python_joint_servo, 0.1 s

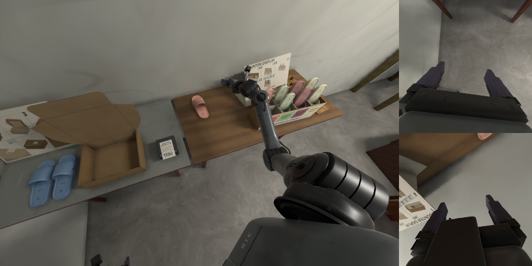R joints 3 27 41 95 -29 -47 -132, 517 -697 1019, 73 -47 -50, 63 74 23, 94. L joints -29 7 0 133 31 -83 121, 326 328 867, 35 14 -93, -48 -82 -30, 94. Torso joints 469. Base. Head -49 60. Camera 204 -50 1585, 33 -37 -87, -75 -66 0
right.servo_j([0.049, 0.470, 0.711, 1.650, -0.504, -0.829, -2.301])
right.gripper.move(0.094)
left.servo_j([-0.505, 0.125, -0.006, 2.324, 0.538, -1.453, 2.111])
left.gripper.move(0.094)
torso.move(0.469)
base.move(0.000, 0.000, 0.000)
head.move(-0.848, 1.050)

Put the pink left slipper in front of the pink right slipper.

right.servo_j([0.149, 0.384, 0.725, 1.622, -0.480, -0.931, -2.190])
